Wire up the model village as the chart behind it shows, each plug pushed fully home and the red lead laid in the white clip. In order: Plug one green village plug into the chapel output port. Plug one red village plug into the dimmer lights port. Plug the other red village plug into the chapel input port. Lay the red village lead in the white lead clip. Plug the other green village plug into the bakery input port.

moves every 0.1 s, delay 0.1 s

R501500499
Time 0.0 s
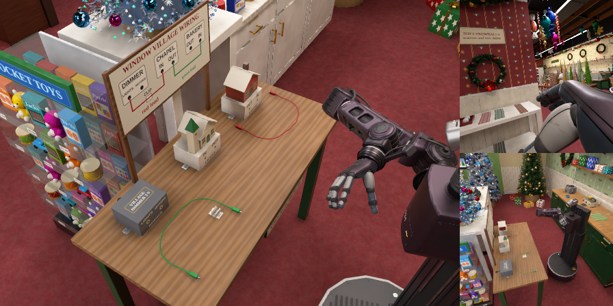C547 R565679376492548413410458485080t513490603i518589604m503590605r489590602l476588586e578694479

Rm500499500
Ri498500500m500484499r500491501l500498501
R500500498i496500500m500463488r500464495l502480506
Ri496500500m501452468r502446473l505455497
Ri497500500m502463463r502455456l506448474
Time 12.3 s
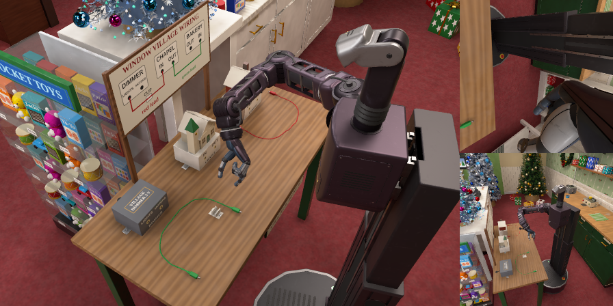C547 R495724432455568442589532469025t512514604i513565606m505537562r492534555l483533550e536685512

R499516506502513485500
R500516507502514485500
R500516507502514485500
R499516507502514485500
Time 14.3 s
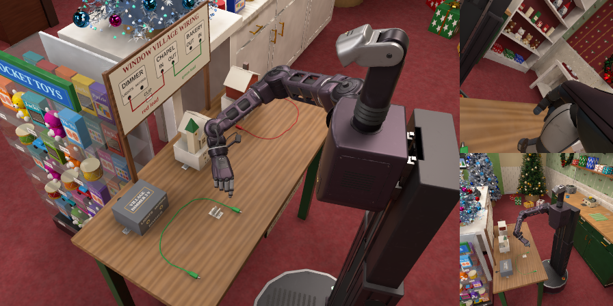C547 R494760449508597479519478405025t512514604i513565606m505537562r492534555l483533550e537696507

R498518508504515487500
R499519508504515487500
R499519507504516488500
R499519507504516488500
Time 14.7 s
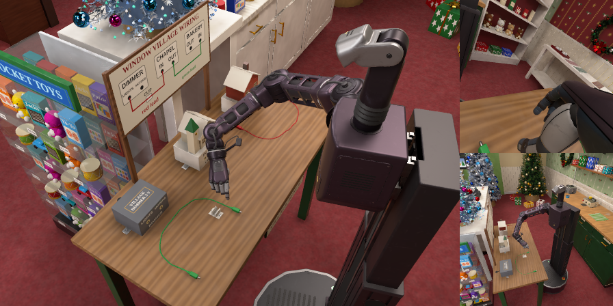C547 R494766452520596480498480402025t512514604i513565606m505537562r492534555l483533550e536698506

R499518507504515488500
R499519507504515488500
R499519507504516488500
R499519507505516488500
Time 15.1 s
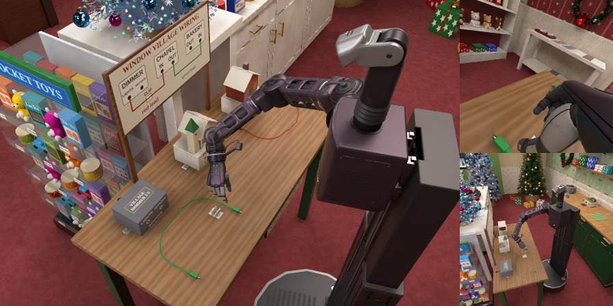C547 R493775456534592479471489405025t512514604i513565606m505537562r492534555l483533550e536702503

R500518506504514490500
R500514504503511492500
R500509502502507495500
hold
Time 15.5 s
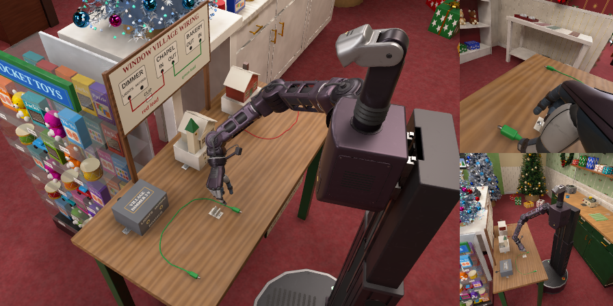C547 R494781458541588477455498411025t512514604i513565606m505537562r492534555l483533550e535704501

R500501499501501500500
hold
hold
hold
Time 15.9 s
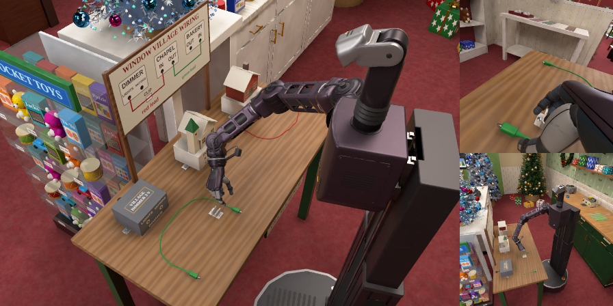C547 R493782459542588477452500412025t512514604i513565606m505537562r492534555l483533550e535705501

hold
hold
R501499498
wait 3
R505503497t500505499i500495499
R509506494t501519496i502481496m500500498r500500498l500500499
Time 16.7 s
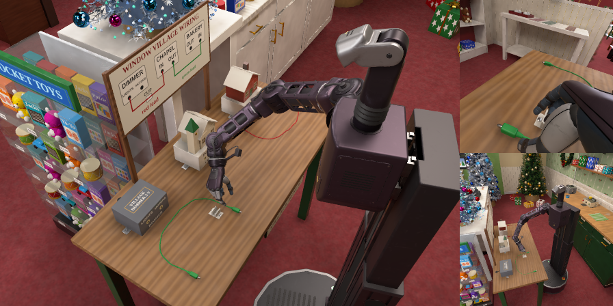C547 R494782458542588477452500412025t512514604i513565606m505537562r492534555l483533550e535705501

R511509492t501507499i501493499m500499500r499500500l500499500
R510510493t502521494i503480494m500500498r500500498l500500498
R508511494t500493502i499507502m500500501r500500501l500500501
R506512495t499492502i498508502
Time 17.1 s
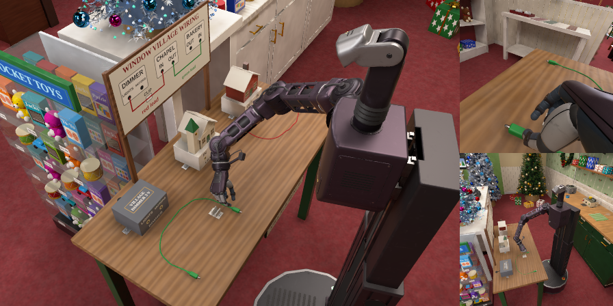C547 R497785456542588477452500412005t513526602i514552603m505536562r491534555l482533550e537706501

R504512496l500500501
R502510498
R501506498
hold
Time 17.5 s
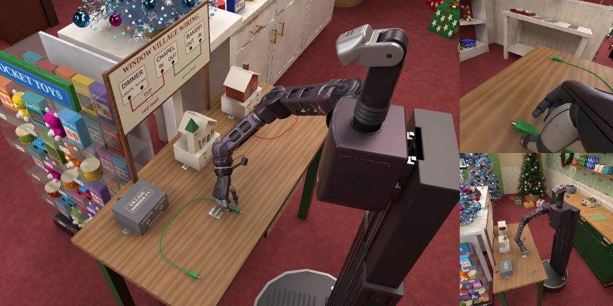C547 R499790455542587477452500412016t513519604i513559605m505537562r492534555l482533550e537709499

hold
hold
hold
R501502500
R501504500
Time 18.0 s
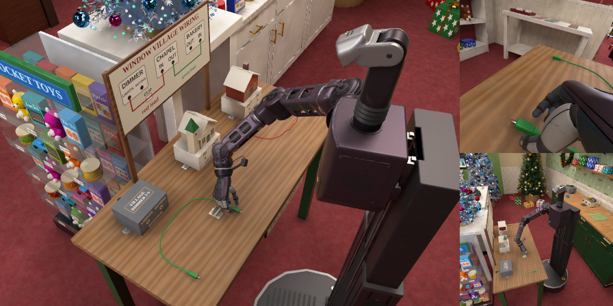C547 R499791455542588477452500412017t512518604i512560605m505537562r492534555l482533550e537710498

R500506499
R500506499
R500506499
R501500499
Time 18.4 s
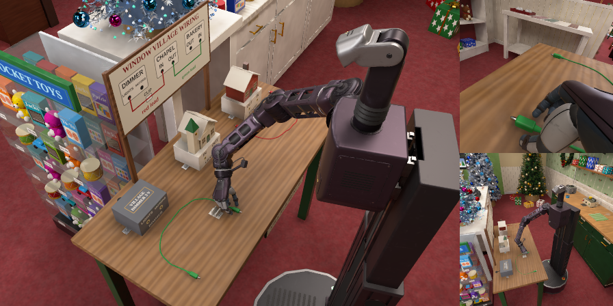C547 R499793455542587476452500412017t513518604i513560605m505537562r492534555l482533550e537711497

R501499499
hold
hold
hold
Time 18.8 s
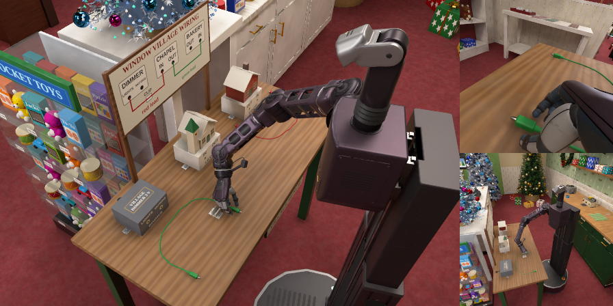C547 R499792455542588477452500412017t513518604i512560605m505537562r492534555l482533550e537711497

hold
R501500499500501500500t500503500i500496500
Rt500505500i500495500
Ri500495500
Rt500504500i501495500
Rt500503500i501495500
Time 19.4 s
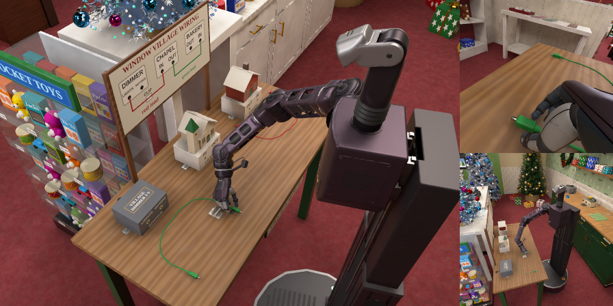C547 R499792455542588476451500413011t513522604i513555605m505537562r492534555l482533550e537711497

Rt500503500i501495500
Rt499503500i500495500
Rt499504500i500495500
Rt499504500i500495500
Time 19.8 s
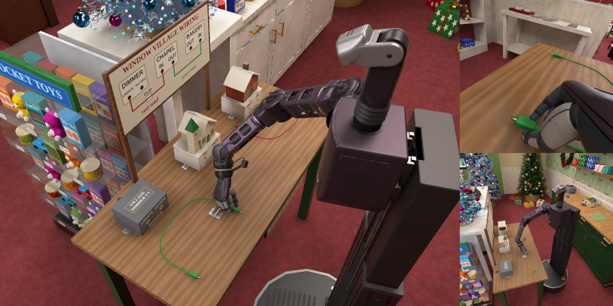C547 R499792455542587476451500413005t513525604i513550606m505537562r492534555l482533550e537711497

Rt500501500i500498500
Rt500506498i501494497
Rt501511496i502489495m500500497r500500498l500500498
Rt500509497i501491496l501500498
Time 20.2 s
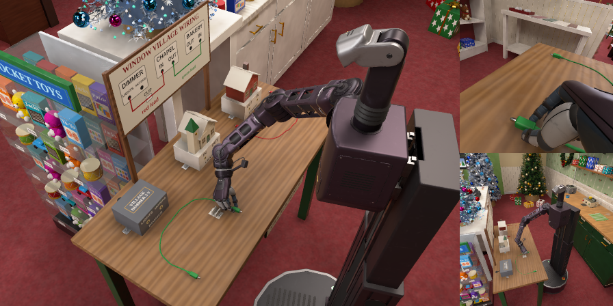C547 R499792455542587476451500413004t513526604i513548605m505537562r492534555l482533550e537711497

Rt500506498i501495498r500500497
Rm500500497l501500498
Rr500500498
R500499499m500500497r500500498l500500498
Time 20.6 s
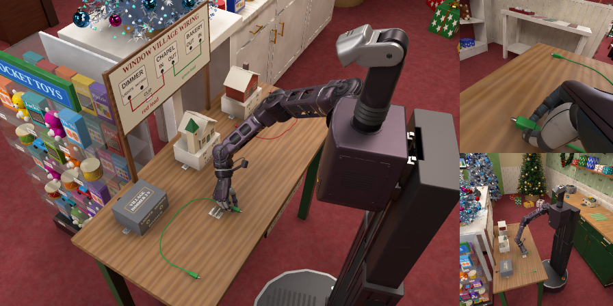C547 R499793455542587476451500413003t513526604i514548605m505537558r492534552l483533547e537711497

R500488499500499500500
R501472499500497500500
R502457499500494500500i501494499m500500499r500501498l500501499
R503448498500492499500t501507498i501492498m500500498
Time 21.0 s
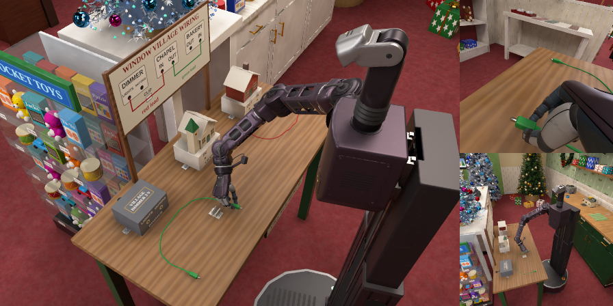C547 R499783455543588478454500411003t513526604i514548605m506537556r492534551l482533546e538705503

R504443497500490499500t501509498i501491497l500501498
R506442496500490500500t501510497i501489496m500500498r500501498
R509441496500490500500t501512497i502488496m500501498
R512443497500490499500t501513496i502487495l500501499
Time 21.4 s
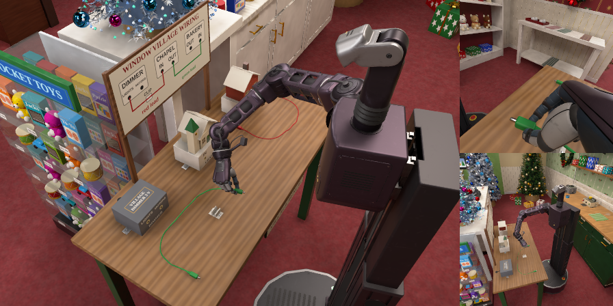C547 R501760454545588484467500406003t513527604i513547605m506537554r492535548l482534544e538692511

R515443497499490499500t502514496r500501499l500501499
R517445498499490499500t502513496
R522446500500489499500
R526448503500489499500
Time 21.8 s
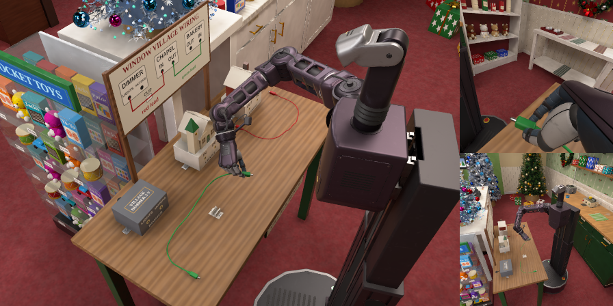C547 R508738454547588491480500402003t513527604i513547605m506538553r492536547l482535543e542681516

R531452508500490499500
R535458515499490499500
R539467523499492499500e535477514
R540478531500494499500e544480514
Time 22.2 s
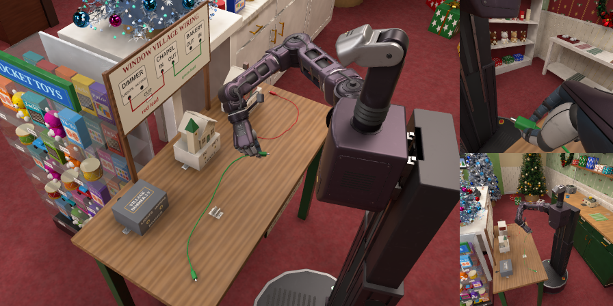C547 R522721460548588497493500400003t513527604i513547605m506538553r492536547l482535543e553672522

R541493535
R541508536
R537521535
R532530534
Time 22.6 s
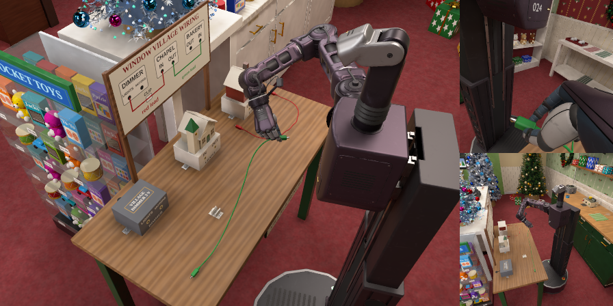C547 R538723475548588498495500400003t513527604i513547605m506538553r492536547l482535543e573669525

R523537533
R516541534
R505543534502496501500
R495541532503491502500
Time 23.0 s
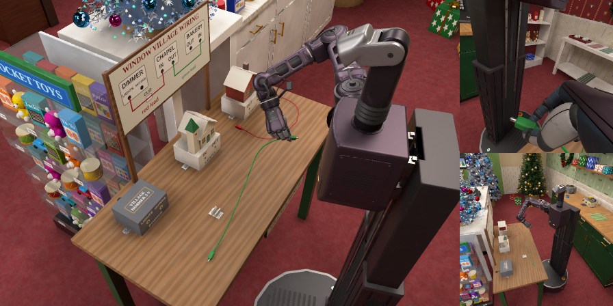C547 R545739489548587499497500400003t513527604i513547605m506538553r492536547l482535543e578671525

R488534526505485503500
R485525517506482505500e472505499
R485517510506481506500e472501498
R485513506505480506500e475496498
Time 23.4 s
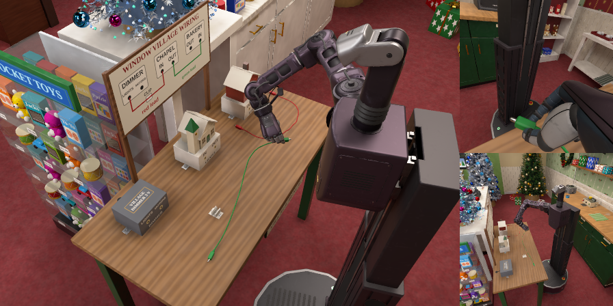C547 R540751498542590514519507402003t513527604i513547605m506538553r492536547l482535543e568674524

R487511504505480506500i502488495e477498497
R488510504504481506500t501511497i502489496e480498497
R489509503504480506500t501507498i501494497e482497497
R489509503503480505500t501505499i501495498m500500501e482500496
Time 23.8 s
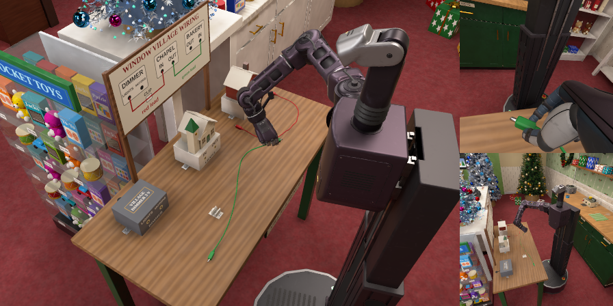C547 R535755500531591528541514410003t513527604i513547605m506538553r492536547l482535543e561673523

R489508503502480505500m500499501r499500501l500499501e485502496
R489508503502481505500e486501496
R490508502502481505500m500499501
R489508502501480505500
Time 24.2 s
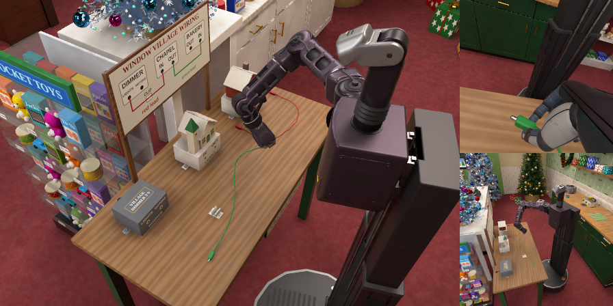C547 R530759503513592538565521427004t514526604i514548605m506537554r491536548l481534544e553673521

R489508502501480505500
R489508502501480504500
R490508502500480503500
R489508503500480503500
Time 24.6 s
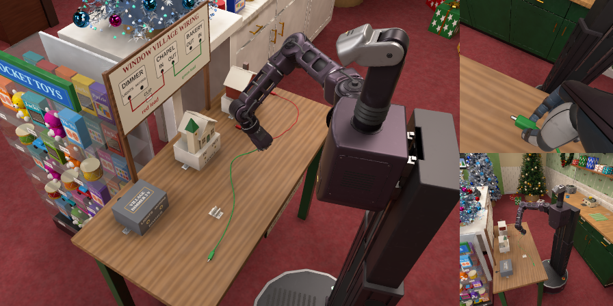C547 R525762504497592540582525448003t514526604i514548605m506537555r491536548l481534544e549675520

R489508503500479503500
R489508503501479502500
R489508503501480502500
R489508503501480502500
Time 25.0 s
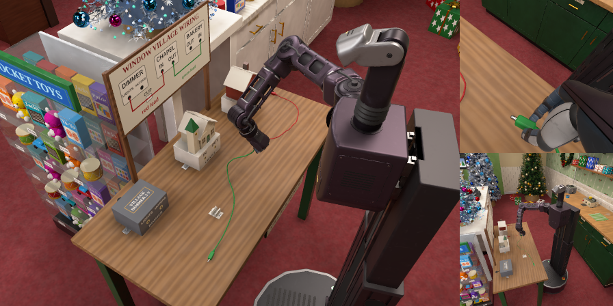C547 R520765505485591538591527470003t514526604i514548605m506537555r491536548l481534544e546676519

R489508503501480502500
R488508503501480501500
R488508503501479501500e490502495
R488508503502479501500e490501495
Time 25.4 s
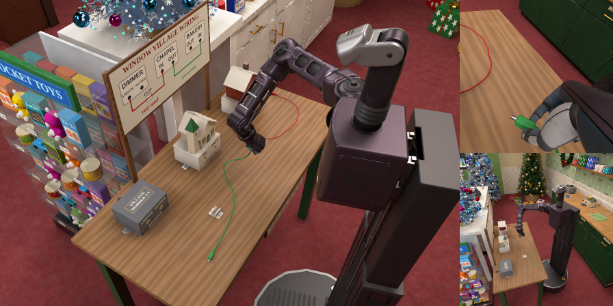C547 R515769507473591533596529497003t514526604i514548605m506537555r491536548l481534544e543677517

R491505502502485501500
R496502500501493500500
hold
hold
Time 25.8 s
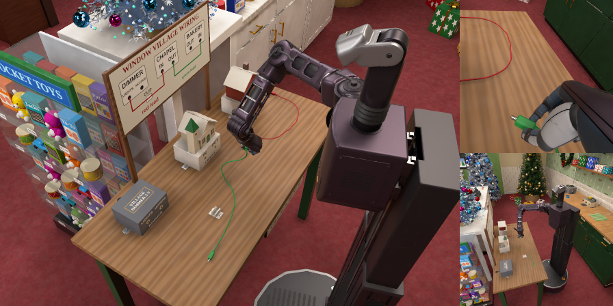C547 R512771508467590529594530514003t514526604i514548605m506537555r491536548l481534544e540678516

R496503501501493501500
R491507503502485501500t499506498
R488509503503480501500
R487509503504480502500
